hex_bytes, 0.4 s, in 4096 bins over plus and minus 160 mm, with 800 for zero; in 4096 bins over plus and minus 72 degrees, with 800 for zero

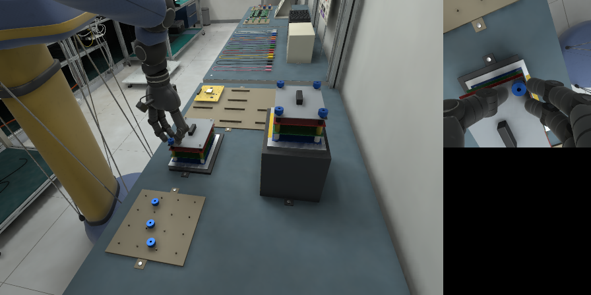R -184 431 610, 0 100 1, -80 -1 60, 22, tips 0 -23 177, 15 21 178, -15 22 178. Base. Camera 538, -4 62 78, 100 7 0

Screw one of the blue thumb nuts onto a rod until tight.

7F782880A80580155DDA2800800800800800800800800800800800800
